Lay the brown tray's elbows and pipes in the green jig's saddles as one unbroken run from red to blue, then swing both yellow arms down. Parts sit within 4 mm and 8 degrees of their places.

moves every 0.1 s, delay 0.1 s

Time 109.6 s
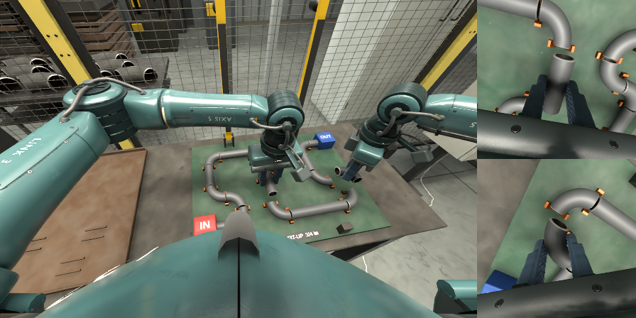C548 R576600328501600500443501418028e628534273 L520601321501600501401501483026e445543317 E500549

R499526502 L498528501
R499519501 L499520500
R500512500501500500500 L500512499
R501507500 L500507500
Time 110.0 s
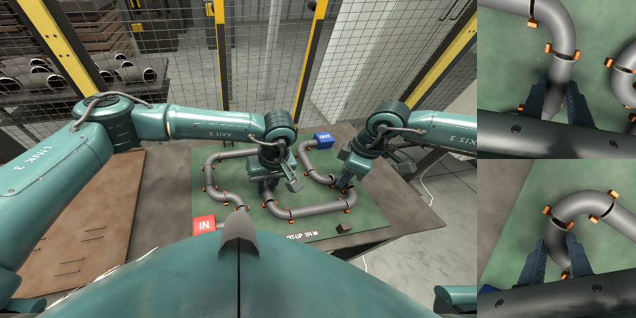C548 R576610328500600500444500417028e627537275 L519611321500600500401500483026e445548316 E500549

R500503500 L500503500
hold
hold
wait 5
R500500500500500500518 L499500500500500500520
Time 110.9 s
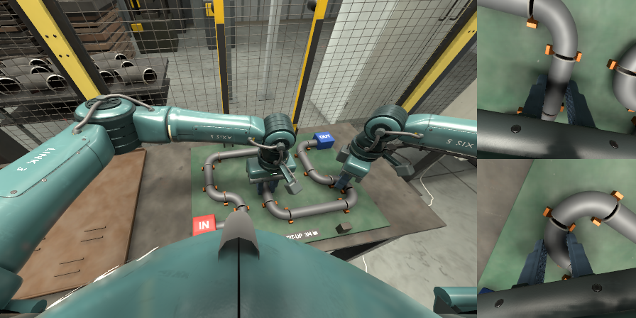C548 R576611328500600501444501417028e627538275 L519613321500600500401500483026e445549316 E500549

hold
L500500500
hold
hold
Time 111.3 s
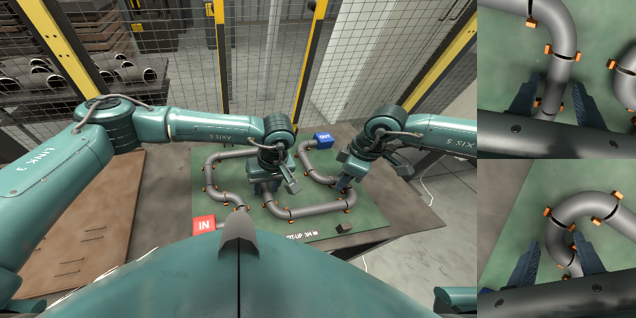C548 R576611328500600501444501417046e627538275 L519613321500600500401501483046e445549316 E500549

hold
R500492500 L500491499
R500477500 L500474499
R499463502501502502500 L496459500503500500500
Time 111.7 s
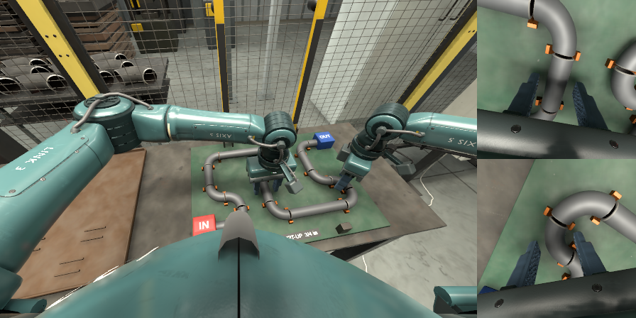C548 R576609328500600501443500417046e627537275 L519610321500600500401500483046e445549316 E500549

R498455505503505504500 L491451500507500501500
R496453509504508506500 L487449499509500502500
R494453512505509507500e502487494 L485449499509500502500
R492453514506509507500 L484449502510500502500
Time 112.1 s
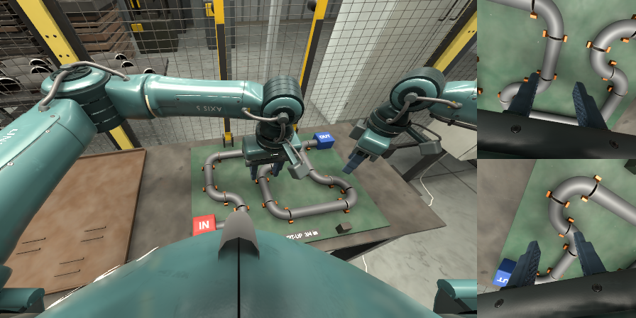C548 R574588332492599507436500423046e628532271 L514587321499599512401501483046e441534317 E500549

R490453515506509506500 L484449505510500502500
R489454517506509506500 L484449507510500503500
R488453519506509506500 L483449511510500503500e488459491
R487452519507509506500 L483450515510500502500e487457488
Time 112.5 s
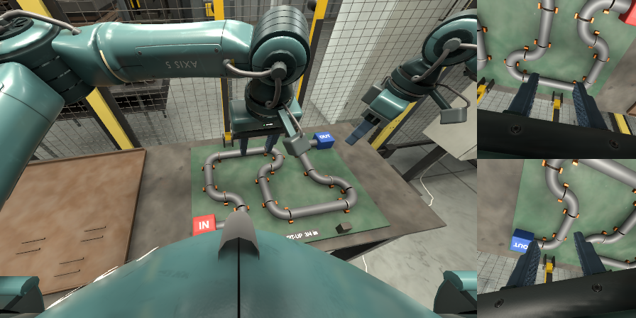C548 R571570337486598516427500431046e628528272 L508568323496597525401500483046e437524316 E500549

R487452519508510506500 L484450519510500502500e486460486
R487452519508510506500 L484453523509500502500e488462484
R487450520508510506500 L485454528510500502500e488467484
R487450520509511506500 L485456531510500502500e490477487
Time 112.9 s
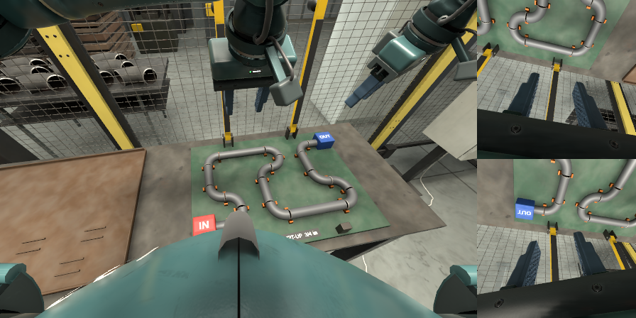C548 R565550345480594529418500442046e625523276 L501548332494592538401500483046e432507310 E500549

R486450522509511506500 L485458533510500502500e493484490
R486451526510511506500 L486460537510500502500e495487491
R484454532511511505500 L487463540511500502500
R484459540511512504500e478480518 L488465543511500502500
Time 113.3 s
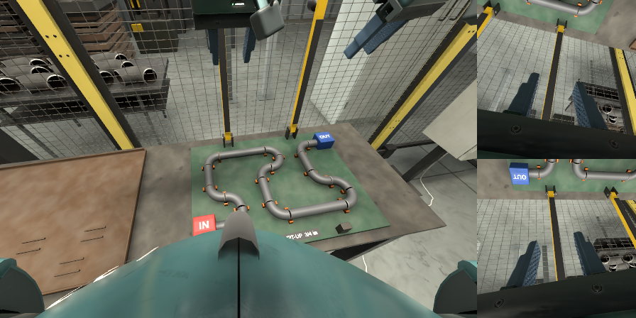C548 R559529355478587544410500456046e619515281 L495530346491585551401500483046e429498305 E500549

R483465546511512504500e474479520 L490467545511500501500
R484471551512512504500 L491470547511500501500
R484476554512512503500 L492472548511500502500
R487481549511511503500 L494477544509500502500
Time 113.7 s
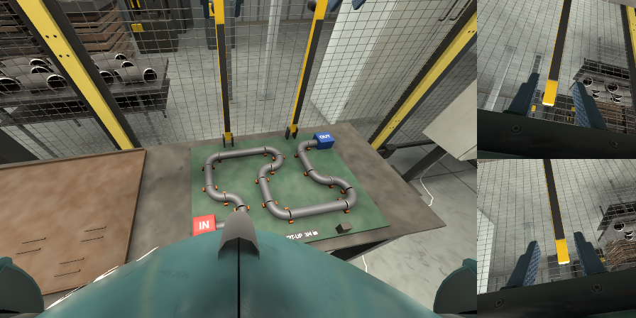C548 R552515374482578560404500472046e609507289 L491517365489577563401500483046e430495304 E500549

R490487538509508502500 L496484534507500501500
R495493523506505501500 L498491521505500500500
R498498510
hold
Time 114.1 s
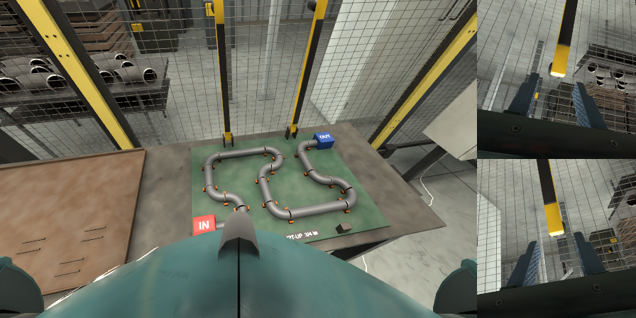C548 R548510388487571570402499482046e598504297 L489510377488571570401500483046e434495304 E500549

hold
hold
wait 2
L501501501
hold
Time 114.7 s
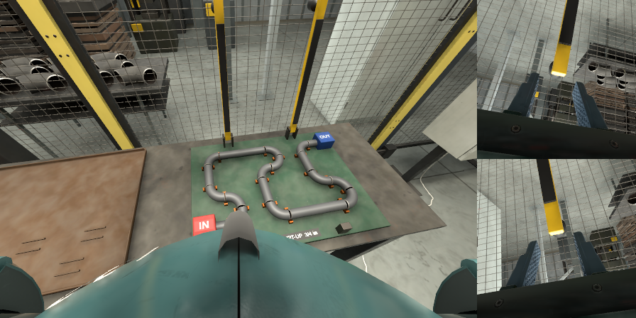C548 R548510388487570570402499482046e598504297 L489510377488571570401500483046e434495304 E500549

hold
hold
R496513513 L496513514
R493526526500501500500 L492526527
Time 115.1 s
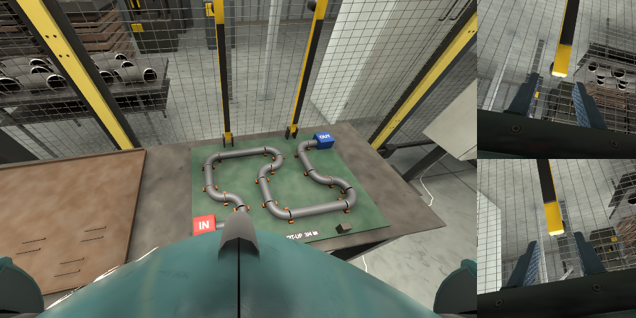C548 R548510388487570570402499482046e598504297 L489511378488570570401500483046e434495305 E500549

R492532532 L491532533
R494526526501500500500 L494526527
R497514514 L498514514
hold
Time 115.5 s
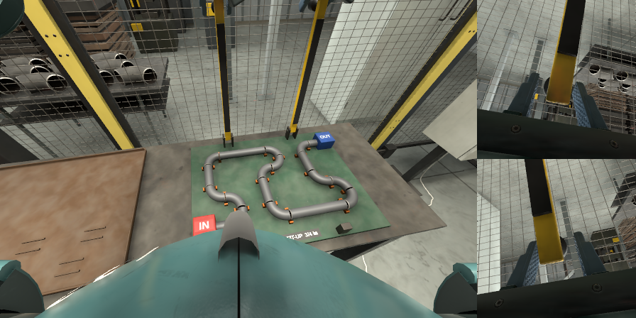C548 R545522400487570570402499483046e593509303 L486523390488571570401500483046e435503309 E500549

L500500500
hold
R500500500500500500478 L500500500500500500478
hold
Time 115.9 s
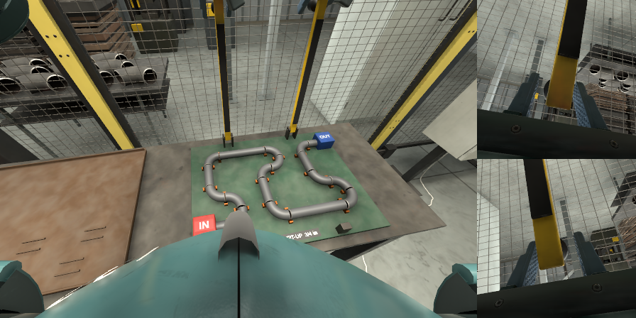C548 R545522400487570570402499483045e593509303 L486523390488571570401500483046e435503309 E500549

hold
hold
hold
hold
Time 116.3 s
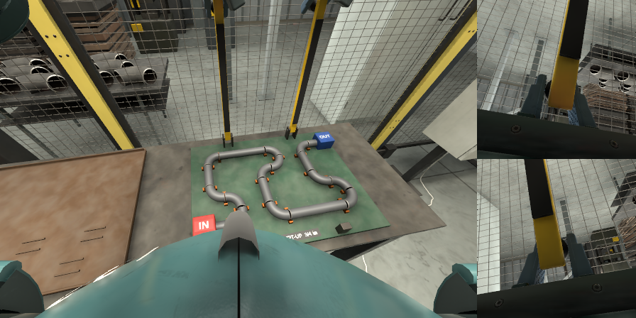C548 R545522400487570570401499483028e592509303 L486523390488571570401500483028e435503309 E500549

R500500500500500500496 L499500500500500500496
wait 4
R501499489498500499500 L501498489498500500500
R503497478495500499500 L503497478496500500500
R505497464493500499500 L505496464493500499500
R507497455491500499500 L506497455491500499500
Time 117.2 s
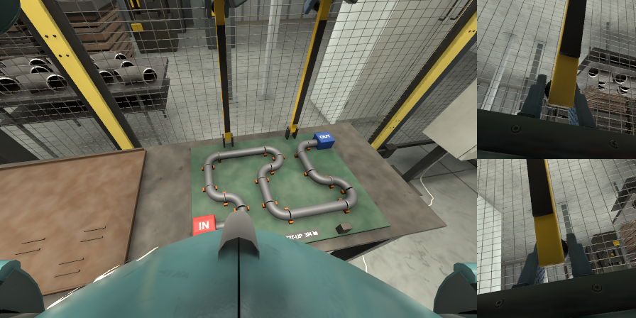C548 R546522394488573567401500483028e594508301 L487523384488573567401500483028e434502308 E500549

R508499448489500498500e522492480 L507499448489500498500
R509501444488500498500e522492479 L508501443488500498500
R509503441488500498500 L508504442488500498500
R508505441488500498500 L508507442488500498500e494493494
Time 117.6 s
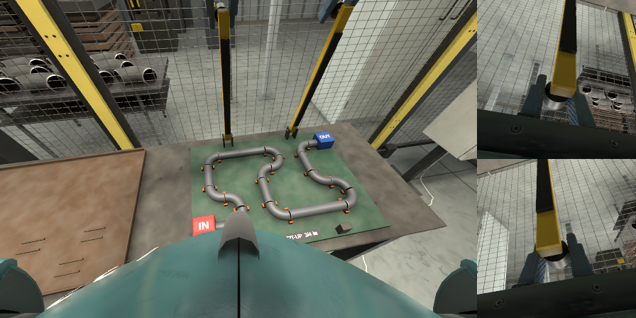C548 R550523373490583555401500483028e603506293 L491524363490583555401500483028e430499306 E500549

R508509443488500498500 L507510442488500498500e494488491
R508512443488500498500 L507513442488500498500e495489492
R507516444488500498500 L507516443488500498500
R507519445488500498500 L506520444488500498500
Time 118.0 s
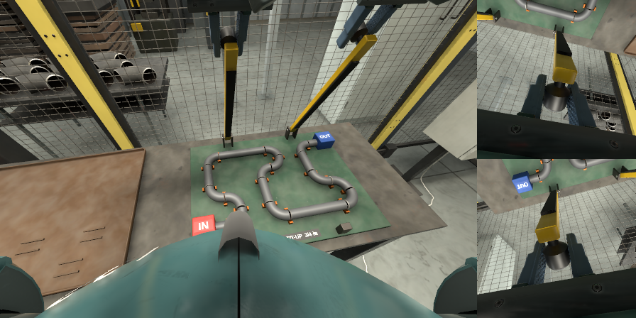C548 R554529350493591541401500483028e612507285 L495530340493591541401500483028e428495303 E500549

R506524447488499498506 L506523446488500498500
R506526447487499498500 L505527446487500498500
R505529450487500498500e514510484 L505530449487500498506
R505533452487500498500 L504534451487500498500
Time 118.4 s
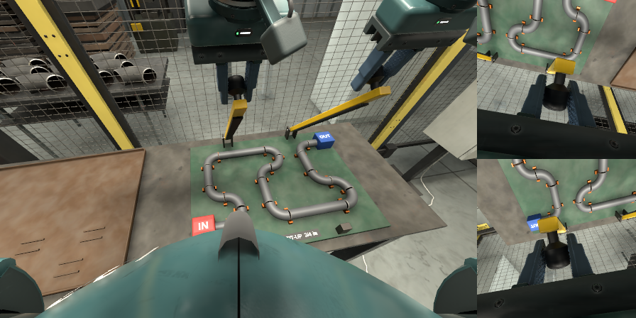C548 R558541330495597526401500483028e619512278 L499542320496597525401500483028e427498304 E500549

R504536454488500498500 L503537454488500498500
R503539457488500498500 L503540457488501498500
R502542460487500498500 L502543459487501498500
R502544463487500498500 L501546462487501499500
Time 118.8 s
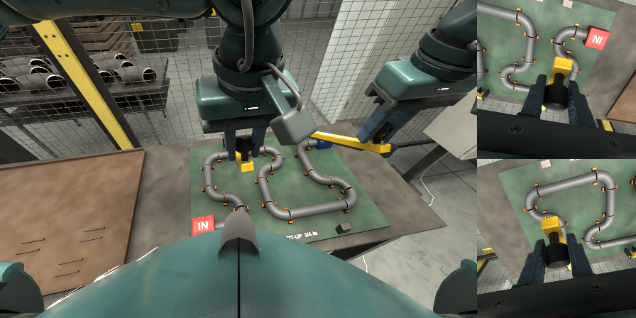C548 R561557313499599510401500483028e625518272 L502558303499600509401501483028e428504308 E500549

R501548466487500499500 L501548466487500499500
R500549470487500498500e505515497 L500550469488500499500
R500550474487500498500e502514501 L500552473487501498500
R499550477487500499500e500514504 L499552477488501498500
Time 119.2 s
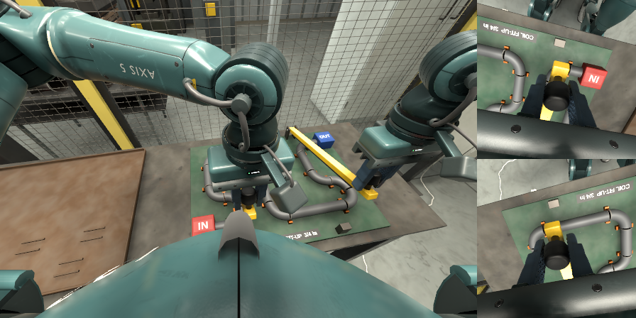C548 R563577301502600493401501483028e628526269 L504578291502600493402501483028e431516313 E500549

R498549481488500499500 L498549482489501499500
R497541486490499499500 L497542486490501499500
R497531490493499499500 L496533490493500499500
R496524492495500500500 L496526493495500500500
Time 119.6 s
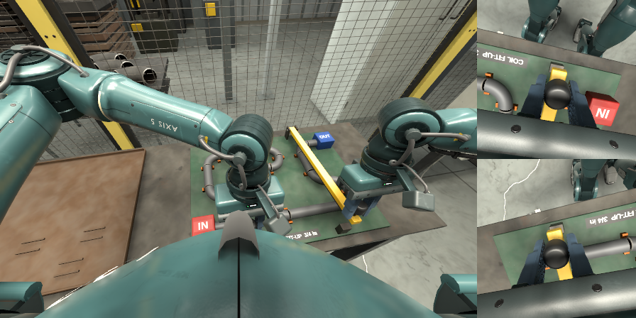C548 R564596296504598479401500483028e628531271 L505597285505597478401501483028e431531316 E500549

R496518494 L496518495
R496511496 L496511497
R496505496 L496505497
hold
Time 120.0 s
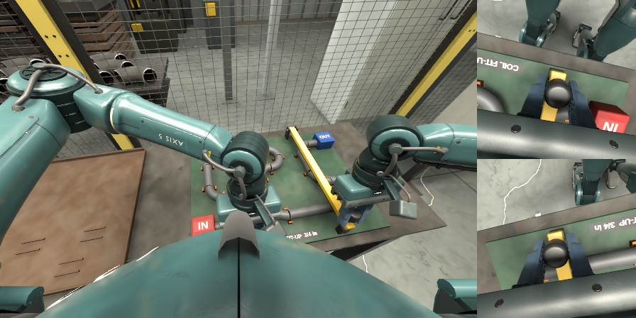C548 R564602295505597476401500483028e627534273 L505603284505597475402501483028e431537316 E500549

hold
R496502496499500500518 L496501498500501501518
hold
hold
hold
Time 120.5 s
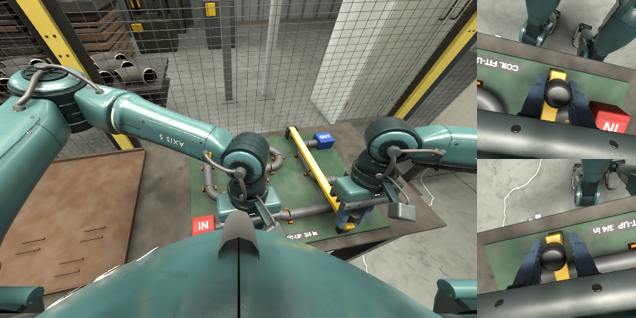C548 R564602294505597476401500483044e627534273 L506603284505597476401501483028e432537316 E500549

L497501498
hold
R500498501 L501498500
R500486501 L501486500
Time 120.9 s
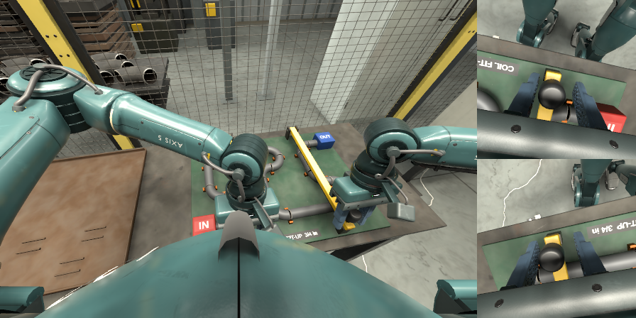C548 R564602294505597475401500483046e627534274 L505603284504597475401500483046e432537316 E500549

R500471501 L500471500
R500458500 L500457500
R500452500e501483495 L500452500
R500457500e500483496 L500457500499500500500e497475497
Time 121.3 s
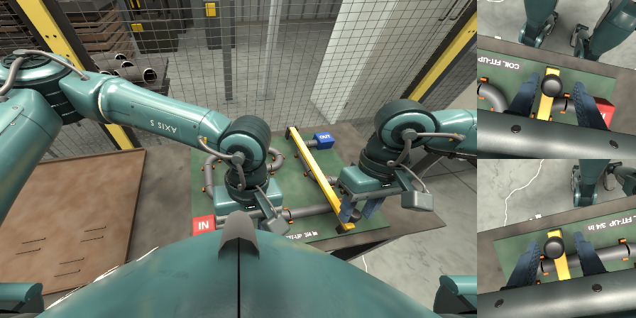C548 R564592294504597476401500483046e628531272 L505592284504597475401500483046e431531316 E500549

R500467501 L500467500
R500483500 L500482500
R500494500 L500494500
hold
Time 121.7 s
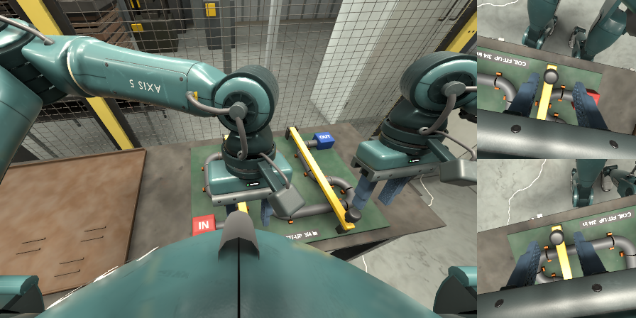C548 R564577294504597476401500483046e628526271 L505578284504597475401500483046e430523315 E500549

hold
R500500500
hold
hold
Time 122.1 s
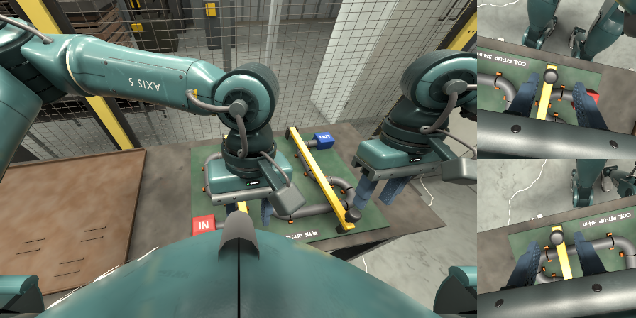C548 R564577294504597475401500483046e628526271 L505578284504597475401500483046e430523315 E500549

hold
hold
hold
hold
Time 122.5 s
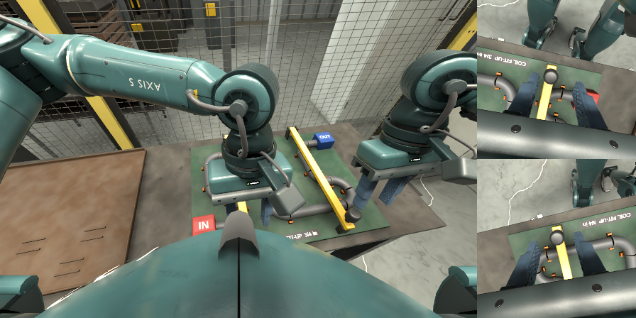C548 R564577294505597475401500483046e628526271 L505578284504597475401500483046e430523315 E500549

done
